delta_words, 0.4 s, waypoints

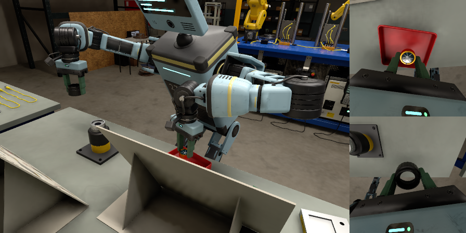R -396 339 892, 0 100 0, -95 0 32, 58. L 48 461 656, 1 100 0, -63 1 77, 39. Base. Camera 526, 1 45 89, 100 -3 0

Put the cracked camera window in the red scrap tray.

R right 0 close 9 L right 2 down 25 near 3 tipaway 0 close 10 B500500500
